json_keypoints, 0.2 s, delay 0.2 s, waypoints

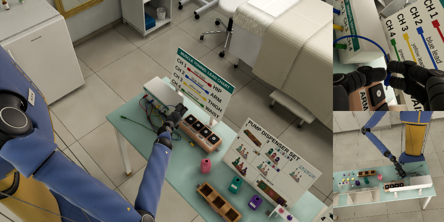R 813 1 975, 61 69 -40, 65 -13 75, 1, tips 0 -14 159, 15 7 161, -15 12 161. Base. Camera 344 -920 2337, 24 55 -80, 92 -39 0
{"arm": {"points": [740.2, -81.2, 1022.8, 806.0, 2.6, 966.7, 819.8, -0.2, 982.8], "thumb": [0.0, -14.3, 159.3], "index": [15.2, 7.3, 160.9], "middle": [-15.2, 11.9, 160.8]}, "base": [0.0, 0.0, 0.000]}

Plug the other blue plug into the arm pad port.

{"arm": {"points": [780.8, -100.8, 996.7, 851.9, -8.2, 967.4, 866.3, -18.5, 976.6], "thumb": [0.0, 0.7, 149.4], "index": [15.2, -4.9, 153.0], "middle": [-15.2, -1.1, 153.8]}, "base": [-0.1, 0.1, 0.000]}
